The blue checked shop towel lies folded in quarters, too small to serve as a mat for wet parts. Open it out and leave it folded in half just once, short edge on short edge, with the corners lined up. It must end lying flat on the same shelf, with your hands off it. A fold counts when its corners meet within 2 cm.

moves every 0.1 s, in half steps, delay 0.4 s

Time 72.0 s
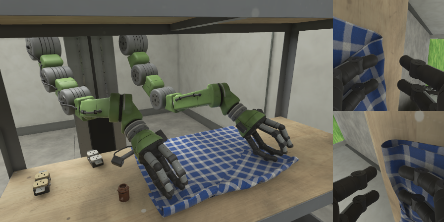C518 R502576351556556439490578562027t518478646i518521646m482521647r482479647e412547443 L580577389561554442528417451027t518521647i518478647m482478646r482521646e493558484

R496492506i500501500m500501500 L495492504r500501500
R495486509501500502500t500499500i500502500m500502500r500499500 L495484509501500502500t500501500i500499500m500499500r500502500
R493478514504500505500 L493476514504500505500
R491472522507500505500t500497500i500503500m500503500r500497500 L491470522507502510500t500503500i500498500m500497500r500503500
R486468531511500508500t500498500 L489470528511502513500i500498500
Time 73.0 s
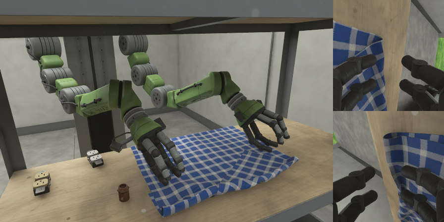C518 R500568358551566445483570569035t518475646i518525646m482525647r482475647e413546445 L578569396554566447535426444033t518525647i518476647m482475647r482525647e495555484

R479508548532498520500t500498500i500503500m500503500r500497500 L500504529529510524500t500503500i500497500m500497500r500503500
R480508545532498520500t500497500i500503500m500503500r500497500 L499504531529510524500
R479510543530498521500t500498500 L495506536528510522500t500503500i500498500m500497500r500503500
R478508542529496519500 L491506537526510523500r500502500
R476510538527496518500 L488506539525510526500t500501500
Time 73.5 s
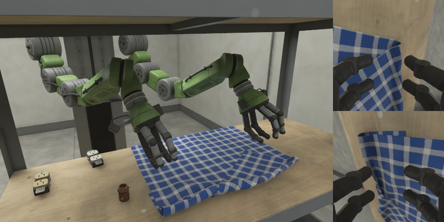C518 R495569369540584463473549583042t518471646i518529646m482529647r482471647e415538443 L578570403537584461543447427041t518528647i518471647m482472647r482528647e503544480

R477510535526498517500 L485506543524510526500
R478510533526498517500 L483508544524510526500
R477510531523498516500 L484508541521510525500
R480510527519498513500 L484504536517510523500
R484508521517500512500 L486502531516508519500
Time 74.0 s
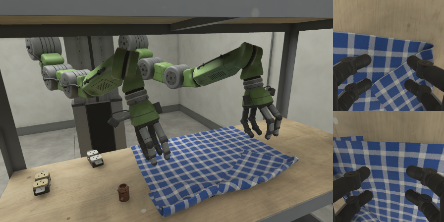C518 R490572380525596487465522591046t518469646i518531646m482531647r482469647e418530440 L575573414514597480544476413045t518531647i518470647m482469647r482531647e511531477

R487504515512500507500 L488500521511504513500
R490502511506500504500 L491500513506502508500
R493500508504500503500 L493500508
hold
hold
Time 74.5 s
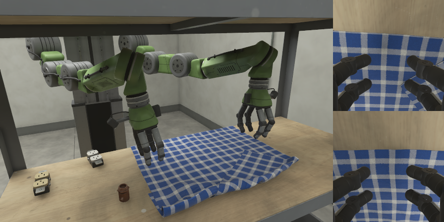C518 R486575387514599504462502593046t518469646i518531646m482531647r482469647e421523437 L572575422494600495539498408045t518531647i518470647m482469647r482531647e517519476

hold
hold
L495496503
L493496503
hold
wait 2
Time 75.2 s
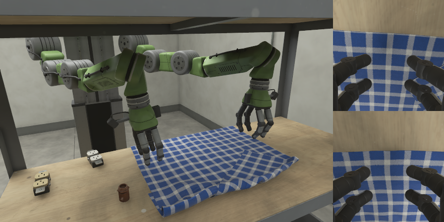C518 R485575387512599505462500593046t518469646i518531646m482531647r482469647e421522437 L572575423492600496539500408045t518531647i518470647m482469647r482531647e517518476

R500502504 L495500504
R503508507498500501500 L495504504
R504516509497500504500 L497514508500502500500
R505520511 L496520511
R503522512499502503500 L495522509500502500500
R501522511 L495522507498502501500
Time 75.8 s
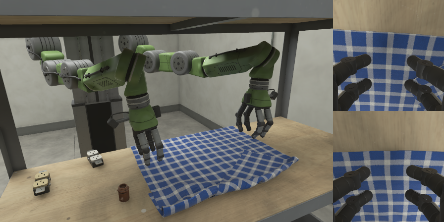C518 R486576388512599505462500593046t518469646i518531646m482531647r482469647e421522438 L571575423492600496539500408045t518531647i518470647m482469647r482531647e517519476

R498518505 L496518506498502501500
R496514502 L495514504
R496506502 L495506503
R495504503 L495502503
L495500503
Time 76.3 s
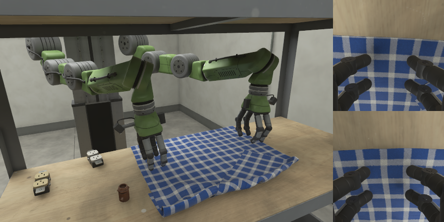C518 R488582390510599504463500593046t518469646i518531646m482531647r482469647e423524439 L572582425492600496537500407045t518531647i518470647m482469647r482531647e517523477

hold
R496500502
hold
hold
Li500499500
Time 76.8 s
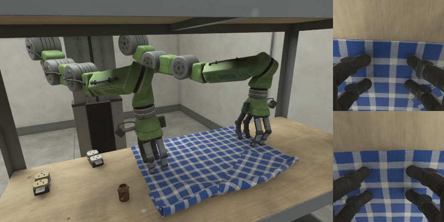C518 R488584390510599504463500593045t518469646i518531646m482531647r482469647e423525439 L572583425492600496537499407045t518531647i518470647m482469647r482531647e517523477

Ri500501501
R496502502 L495500503
R497504504t500499501 L495502503
Li500499500
R495506504 L496504502i500498500
Rt500505500i500495500m500495500r500506500 Lt500495500i500504500m500505500r500495500
R496508502
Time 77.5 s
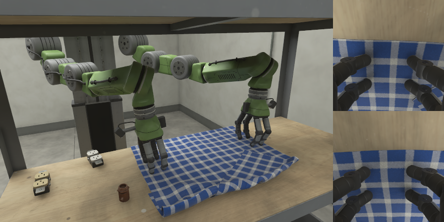C518 R488584390510599504463500593045t518469646i518531646m482531647r482469647e423524439 L572584425492600496537499407045t518531647i518470646m482469647r482531647e517523477

Rt500506500i500495500m500495500r500506500 Lt500495500m500505500r500495500
Rt500506500i500495500m500495500r500506500 L496504502t500495500i500504501m500505500r500495500
Rt500506500i500495500m500495500r500506500 Lt500495500i500504501m500505500r500495500
Rt500506500i500495500m500495500r500506500 L496506500t500495500i500504501m500505500r500495500
Rt500505500i500495500m500495500r500506500 Lt500495500i500505500m500505500r500495500
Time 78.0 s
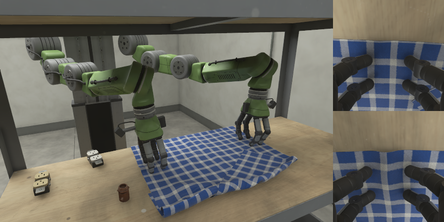C518 R488584390510599503463501593039t518473647i518528647m482526647r482475647e423524439 L572584425492600496537500407038t518526647i518472646m482474647r482526647e517523477

Rt500505500i500495500m500495500r500506500 Lt500495500m500505500r500495500
Rt500505500i500495500m500495500r500506500 Lt500495500i500504500m500505500r500495500
R497508504t500505500i500495500m500495500r500506500 L495506503t500495500i500504501m500505500r500495500
Rt500504500i500496500m500495500r500506500 Lt500495500m500505500r500495500
Rt500504501i500496501m500494500r500506500 Lt500495500i500504501m500505500r500495500
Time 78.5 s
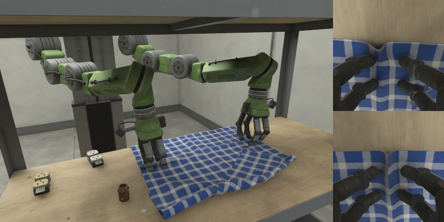C518 R488584390510599503463501593025t518482646i518522646m482519647r482484647e423524439 L572584425492600496537500407026t518519647i518477646m482481647r482519647e517523477

Rt500504501i500496501m500494500r500506500 Lt500494500i500505500m500505500r500495500
Rt500504500i500495500m500494499r500506499 L496506502t500494500i500505500m500505500r500495500
R496510502t500505500i500494500m500494500r500506500 Lt500494500i500505500m500505500r500495500
Rt500505500i500494500m500494500r500506500 Lt500494500m500506500r500495500
R495508503t500505500m500493499r500506499 Lt500494500i500505501m500506500r500494500
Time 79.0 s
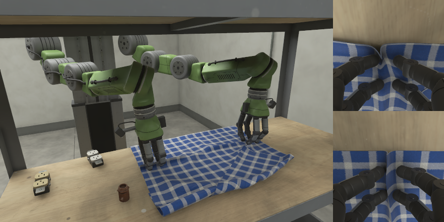C518 R488584390510599503463501593010t518490647i518516647m482510647r482493647e423524439 L571584425492600496537499407012t518510647i518482646m482489647r482511647e517523477

Rt500500499i500493499m500491498 Lt500494499i500505500m500506499r500494499
R496508502i500494500m500495498 L495508503t500498499i500503500m500507499r500493499
Ri500494500 Lt500486493i500518492m500521489r500480490
Ri500494500 Lt500474484i500534480m500537475r500465476
Ri500494500 Lt501466476i500545468m500546460r500455461
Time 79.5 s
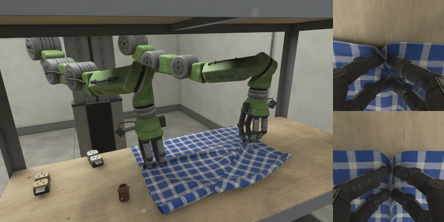C518 R488584390510599503463500593002t518494646i518512647m482509649r482493649e423524439 L572583425492600496537499407002t518504648i518486647m482493648r482506648e517523477

Ri500494500 Lt501467476
Rt501500500i500493499 Lm500545462
Rt500512495i500481491m500477489r500523488 L496508502r500457463
Rt500525486i500466477m500461475r500539473
R497506499t500533477i500456462m500451459r500549457
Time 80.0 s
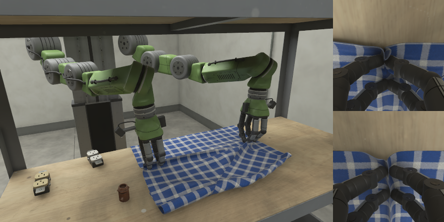C518 R488583390510599504463500593001t518491647i518508648m482510649r482494649e423524439 L571584425492600496537499407000t518502647i518487646m482495647r482504647e517523477

Ri500456463m500451460
Rt500532478i500456464r500549458 Li500545468
Rt500531479
hold
hold
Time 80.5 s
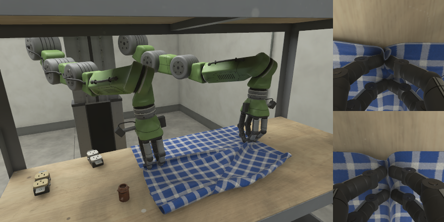C518 R488584390510599504463500593000t519493645i518506646m482510648r482494648e423524438 L572584425492600496537499407000t518502646i518487646m482495647r482504647e517523477

hold
hold
hold
hold
hold
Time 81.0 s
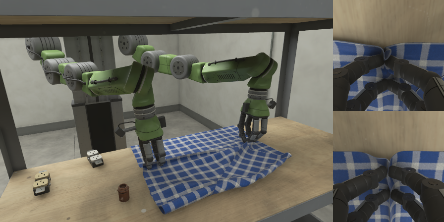C518 R488584390510599504463500593000t519493646i518506646m482510648r482494649e423524439 L571584425492600496537499407000t518502646i518487646m482495647r482504647e517523477

hold
hold
hold
hold
hold
R496500500 L495502503501500502500
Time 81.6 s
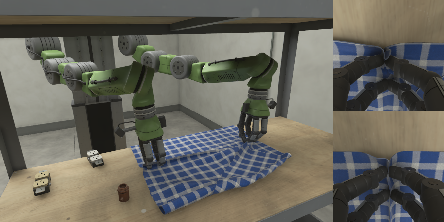C518 R488584390510599504463500593000t519493646i518506646m482510648r482494649e423524439 L571584425492600496537499407000t518502646i518487646m482495647r482504647e517523477

R496494500500498500500 L495494504
R496486502 L497486504
R496478502t499529481i500459468m500453464r500547462 L496478502501500502500
R495480504500500500500t500523487i500466477m500460473r500540472 L495476503
R494484505t500517491i500473484m500468481r500533480 L494482505
Rt500515493i500477487m500471484r500529483
hold
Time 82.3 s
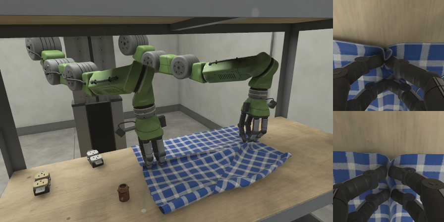C518 R488582389510599504462500593000t519493646i518506646m482510648r482494649e423524439 L572582425491600497537500407000t518502647i518487646m482495647r482504647e517521476

hold
hold
hold
hold
hold
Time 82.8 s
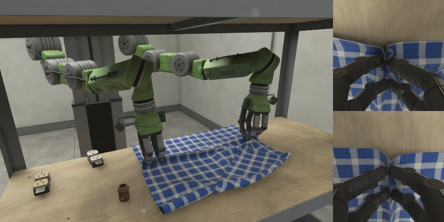C518 R488580390510599504462500593000t519492646i518506647m482510648r482494649e423523439 L572580425491600497537501407000t518502647i518487646m482495647r482504647e518520476

R495498503
hold
hold
hold
hold
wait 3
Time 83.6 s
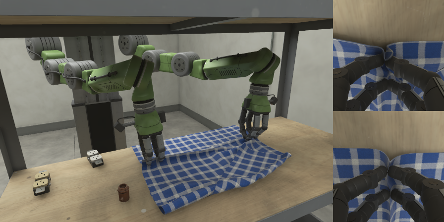C518 R488580390510599504462500593000t519492646i518506647m482510648r482494649e423523439 L572580425491600497537501407000t518502646i518487646m482495647r482504647e518520476

hold
Lt501470478i500542470m500542465r500459466
Lt501488489i500526485m500524482r500478483
Lt501514499i500499498m500493497r500509498
Lt501526500i500483501m500476500r500525500
Lt500527502i500478502m500476502r500524502
Lt500516501i500484502
Lt500504500
Li500499500
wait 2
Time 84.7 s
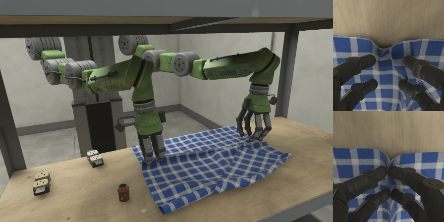C518 R488580390510599504462500593000t519492646i518506647m482510648r482494649e423523439 L572580425491600497537501407044t519531647i518471646m482473647r482527647e518520476

hold
hold
hold
hold
hold
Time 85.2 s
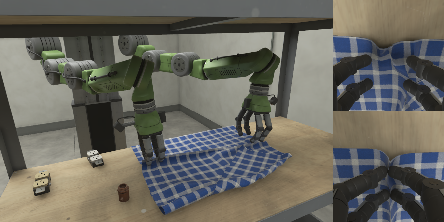C518 R488580390510599504462500593000t519492646i518506647m482510648r482494649e423523439 L572580425491600497537501407044t519530646i518470646m482471647r482529647e518520476

hold
L495498504498500501500m500499500r500501500
L498502505497498504500t500501500i500499500m500498500r500502500
L499506507497498504500
L499508507497498504500m500499500
L496510506
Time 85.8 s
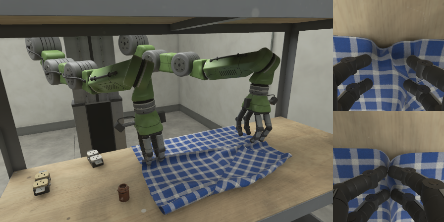C518 R488580390510599504462500593000t519492646i518506647m482510648r482494649e423523439 L572580425491600497537501407044t519530646i518470646m482470647r482529647e518520477

L495508504
L493508503
R495498503 L495504503
hold
hold
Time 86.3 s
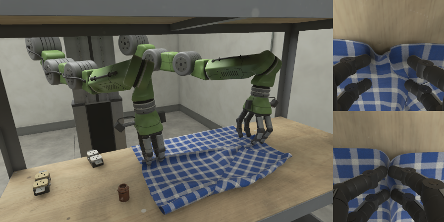C518 R488580390510599504462500593000t519492646i518506647m482510648r482494649e423523439 L572582425488599495538500408046t519531646i518469646m482469647r482531647e519520477

hold
hold
hold
Li500500501
L495498503497500499500
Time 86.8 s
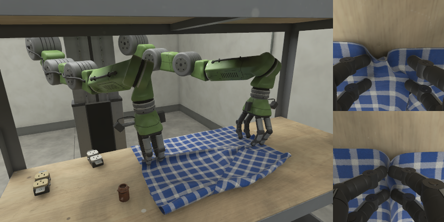C518 R488580390510599504462500593000t519492646i518506647m482510648r482494649e423523439 L572583425488599495538500408046t519531646i518469646m482469647r482531647e519520477

L493496503495500498500
L494496505490500498500t500499500i500501500m500501500r500499500
L495498507488498494500
L495498507489498496500i500502500m500502500r500498500
L492498506495500498500t500492498i500513497m500513497r500488497
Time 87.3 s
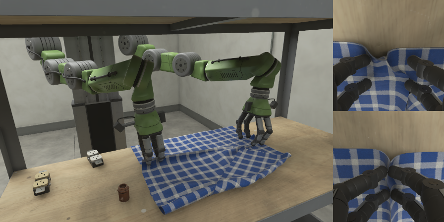C518 R488580390510599504462500593000t519492646i518506647m482510648r482494649e423523439 L572583425489599494538498408046t519531646i518469647m482469647r482531647e518522478

L494500505t500498500i500502500m500503500r500498500
L494500505t500496500i500506499m500506499r500494499
L495498507t500488497i500517495m500517495r500483495
L495498507t500498501i500499502m500500501r500499501
L496498506503500501500t500495499i500507499m500508498r500493499
